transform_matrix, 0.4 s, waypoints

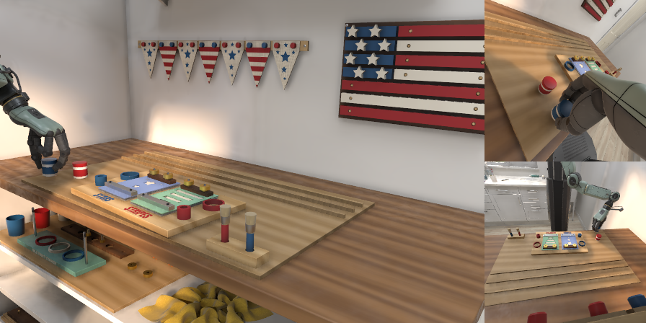R 254 474 66, 0 1 -100, 81 -59 0, 33, tips 19 30 148, 31 81 150, 8 82 150, -14 50 69. Base. Camera 192 -825 380, 45 86 -24, 89 -45 2
matrix: 0.587 0.810 -0.002 0.254 0.810 -0.587 0.005 0.474 0.003 -0.005 -1.000 0.066; gripper: 0.033; thumb: 0.019 0.030 0.148; index: 0.031 0.081 0.150; middle: 0.008 0.082 0.150; ring: -0.014 0.050 0.069
base: 0.000 0.000 0.000

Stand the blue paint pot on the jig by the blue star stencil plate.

matrix: 0.587 0.810 -0.002 0.294 0.810 -0.587 0.004 0.453 0.002 -0.004 -1.000 0.086; gripper: 0.018; thumb: 0.020 0.039 0.147; index: 0.031 0.076 0.149; middle: 0.008 0.077 0.148; ring: -0.014 0.051 0.067
